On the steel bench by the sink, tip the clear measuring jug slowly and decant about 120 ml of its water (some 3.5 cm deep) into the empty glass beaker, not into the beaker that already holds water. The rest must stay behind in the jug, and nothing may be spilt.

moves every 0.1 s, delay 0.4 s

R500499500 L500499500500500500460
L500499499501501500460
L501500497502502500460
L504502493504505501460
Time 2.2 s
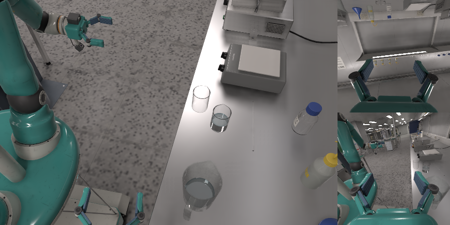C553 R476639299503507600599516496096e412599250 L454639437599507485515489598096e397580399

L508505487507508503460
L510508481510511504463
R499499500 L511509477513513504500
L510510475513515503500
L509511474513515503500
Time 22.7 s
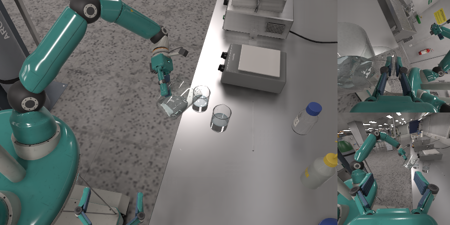C553 R476639299503507600599516496096e412599250 L502677403513534407442426465008e441615434

L499498500
hold
hold
L500498499
L500498497501500498500
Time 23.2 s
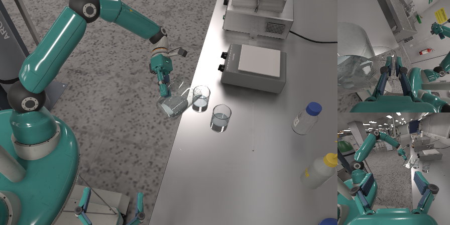C553 R476639299503507600599516496096e412599250 L502677403513534407442427465008e441614434

L500498492502499496500
L501499487504498494500
L503500479505497492500
L505500472506497490500
L506502466508496488500
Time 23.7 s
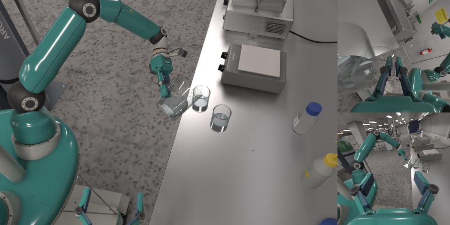C553 R476639299503507600599516496096e412599250 L503677401515535407440429464008e440613433

L507503462509495487500
L506504460509495487500
L506505460509494488500
L507505461509494489500
L506505462509494489500
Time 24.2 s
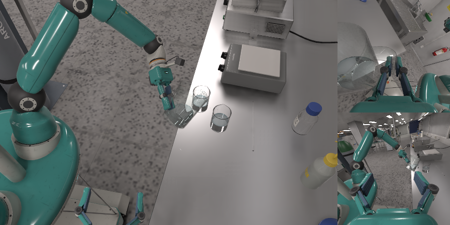C553 R476639299503507600599516496096e412599250 L506679385528542414431446452008e438605427

L505505466508495490500
L505505470507496492500
L505504473506496493500
L504503475506496494500
L503503477506496494500
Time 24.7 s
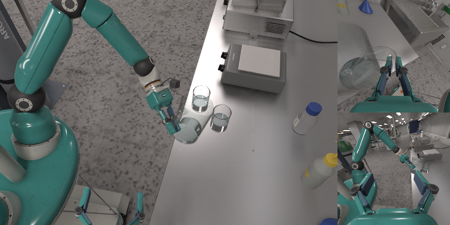C553 R476639299503507600599516496096e412599250 L510683364546547425428469437008e438600418

L503503478505497495500
L503503480504497495500
L503503480504497495500
L503503480505496495500
L503503479505496496500
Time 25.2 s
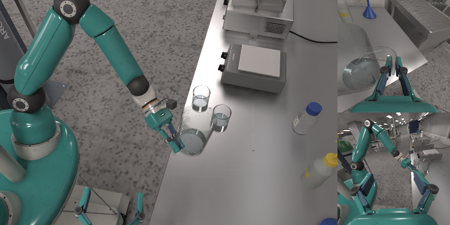C553 R476639299503507600599516496096e412599250 L512686351556549433431483430008e442599410

L503504478504496496500
L504505477504496496500
L504506476505496496500
L504506473505495496500
L505508469504494496500
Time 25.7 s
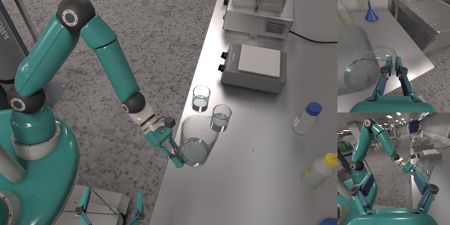C553 R476639299503507600599516496096e412599250 L514689339563550441435493425008e446601400

L506510466503494497500
L506513464502493498500
L506515463502493499500
L504516468501494499500
L503516474500495499500
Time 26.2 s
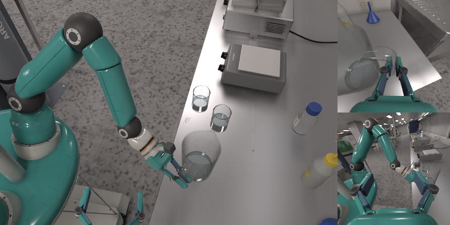C553 R476639299503507600599516496096e412599250 L517695323571550451442502419008e453605384

L502515483500496499500
L501513489
L500510494
L499507497
L499503500
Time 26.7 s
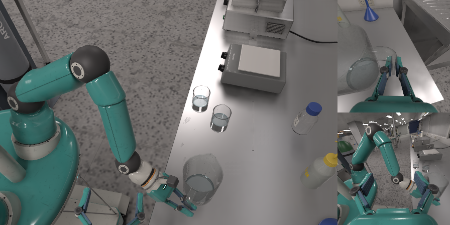C553 R476639299503507600599516496096e412599250 L520704308576550459451503413008e458614366

L499500501
hold
hold
L500500500500500500521
hold
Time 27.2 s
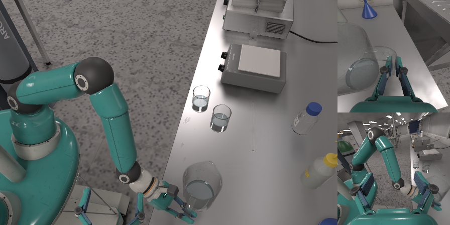C553 R476639299503507600599516496096e412599250 L520708306577550459451504413008e459618364

hold
hold
hold
hold
L498497501
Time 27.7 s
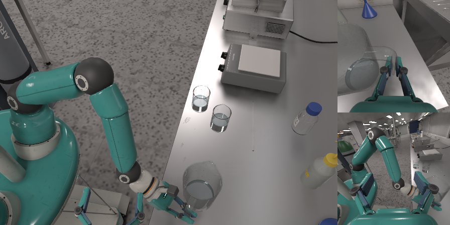C553 R476639299503507600599516496096e412599250 L521709306577550460451504413017e459618364

L495496502
L489492505
L481486510
L474480514
L470476516
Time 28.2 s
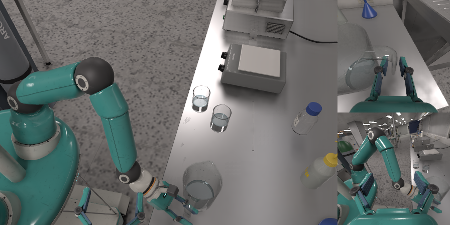C553 R476639299503507600599516496096e412599250 L520708306577550459451504413029e459617364

L470475515
L473477514
L479481511500499500540
L487488507500500500540
L494494503500500501540
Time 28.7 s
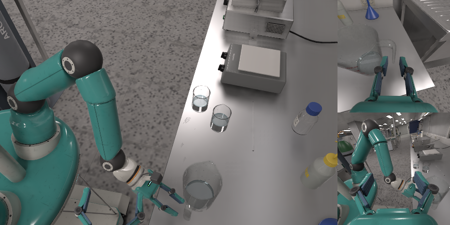C553 R476639299503507600599516496096e412599250 L507698313577550459451504413029e451606370

L499497501500500501540
L500499500500500500540
L500499500500500499540
hold
hold
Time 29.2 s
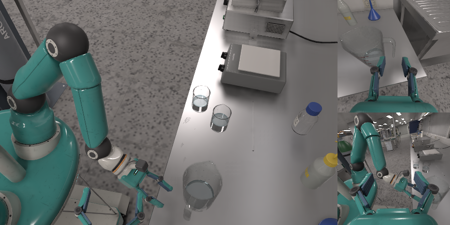C553 R476639299503507600599516496096e412599250 L500693317576550460452503413055e446600373

hold
hold
hold
hold
hold
